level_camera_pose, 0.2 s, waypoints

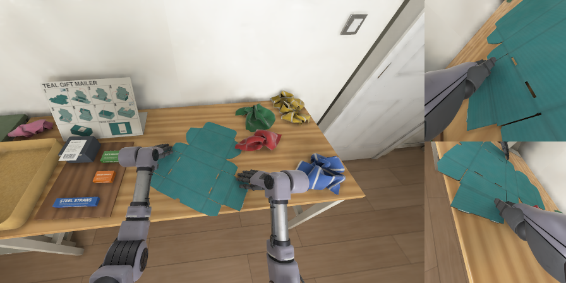R 196 707 270, 10 99 -10, -71 14 69, 30, tips 56 104 74, 30 143 97, 5 155 100, -20 145 98, -44 120 89. L -258 717 419, -2 100 -5, -28 -6 -96, 31, tips 56 -104 74, 30 -144 96, 5 -155 99, -20 -145 97, -44 -120 88. Base. Head 0 52. Camera 1529, 0 79 62, 100 0 0
R549677317510599490429514569030t500500500i500500500m500500500r500500500l500500500 L436679355498600495472494404031t500500500i500500500m500500500r500500500l500500500 B500500500 E500500

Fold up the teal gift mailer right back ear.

R549677316512599490430516569029m500498502l500502497 L435680354498600494473493404028i500501501m500502503l500498497 E502502
